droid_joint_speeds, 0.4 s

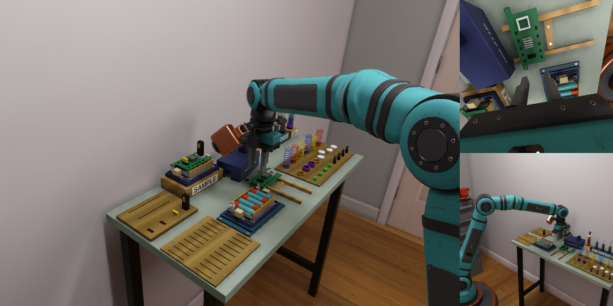R joints 22 17 88 0 75 -121, 768 -288 866, 0 1 -100, -99 -15 0, 31. Camera 201 407 1348, 63 -64 -45, -69 -72 6

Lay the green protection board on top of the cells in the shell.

[0.12, 0.14, -0.08, 0.00, -0.06, -0.12, 0.72]
